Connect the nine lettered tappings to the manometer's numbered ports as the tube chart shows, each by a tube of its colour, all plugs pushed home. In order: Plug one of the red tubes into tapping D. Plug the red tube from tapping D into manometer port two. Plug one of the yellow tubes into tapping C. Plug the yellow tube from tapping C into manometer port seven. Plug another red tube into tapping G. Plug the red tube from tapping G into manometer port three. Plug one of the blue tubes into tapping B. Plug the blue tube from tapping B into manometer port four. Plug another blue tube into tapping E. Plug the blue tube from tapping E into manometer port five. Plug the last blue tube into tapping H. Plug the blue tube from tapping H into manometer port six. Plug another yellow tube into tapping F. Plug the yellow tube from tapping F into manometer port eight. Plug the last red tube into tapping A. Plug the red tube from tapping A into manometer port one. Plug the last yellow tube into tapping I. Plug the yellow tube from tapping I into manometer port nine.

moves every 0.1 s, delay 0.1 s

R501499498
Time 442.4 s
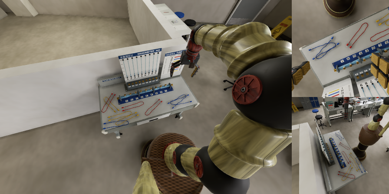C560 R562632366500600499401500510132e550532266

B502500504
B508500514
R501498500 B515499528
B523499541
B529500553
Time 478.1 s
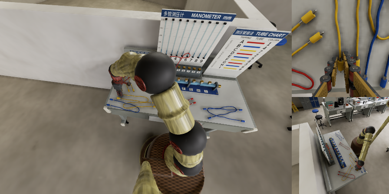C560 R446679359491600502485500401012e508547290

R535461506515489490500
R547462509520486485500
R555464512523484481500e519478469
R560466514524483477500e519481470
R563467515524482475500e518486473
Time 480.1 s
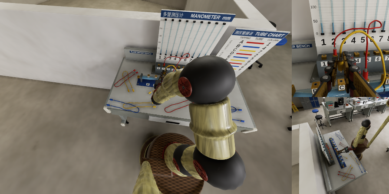C560 R537651389528513595596497472012e532546284

hold
hold
R501504499
R501510499
R500511500
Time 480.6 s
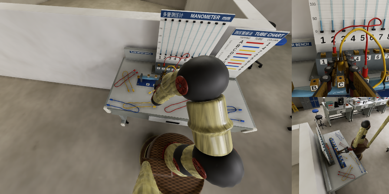C560 R537653389528513595596497472012e531547286

R501508500
R501505499
R501504498
R501504498
R501504499
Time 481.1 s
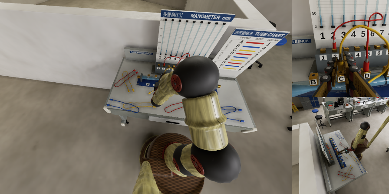C560 R537657389528513595596497472012e530550289

hold
R501502499
hold
hold
hold
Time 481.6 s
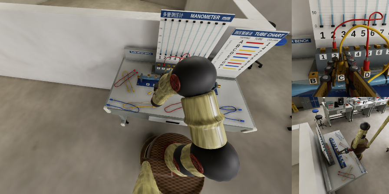C560 R537657390528512595596497472012e530550290

R501504498
R501507498
R501509497
R501510497
R501510497
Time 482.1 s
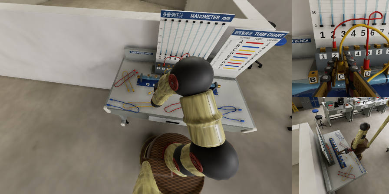C560 R537659390529511595596498472012e529552292

R501510497
hold
hold
hold
R501504498496500501510
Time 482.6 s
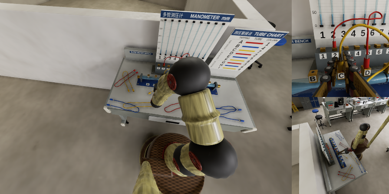C560 R537659390529510595596498471012e528553294

R501499499
R501498499
hold
hold
hold
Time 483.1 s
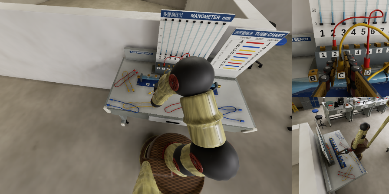C560 R537659389529513595596497471023e529551290

hold
hold
hold
R500495493
R498489486
R495478479
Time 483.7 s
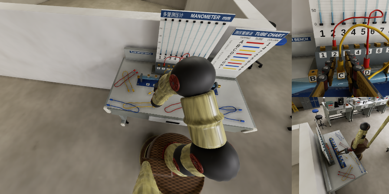C560 R537658387529513595596497472022e529549287

R494469475499500500508
R492462470496500501500
R492460467493500503500
R490467465488501504500
R489477467483502506500
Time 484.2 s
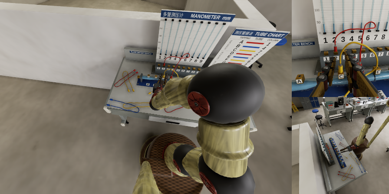C560 R533642373528520594596498472025e537534260

R488489474479504508500
R487497482476505510500
R486505491475507510500
R485509498475509511500
R485512501475510511500
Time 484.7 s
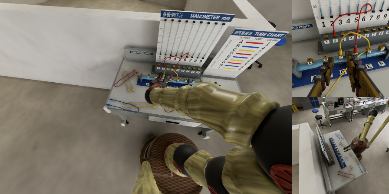C560 R526640364530558576593500463030e543527247

R486511502475511511500
R486511501475511513500
R485511501475511515500
R484512501475511518500
R483513501473512521500
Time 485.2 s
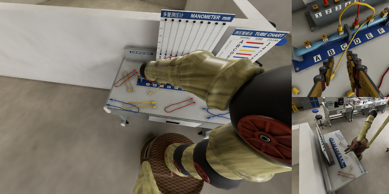C560 R519646364524590537584500445030e538527260

R484512502474512522500
R485510503477511520500
R488508501482508515500
R492504500487505510500
R496501499493503506500
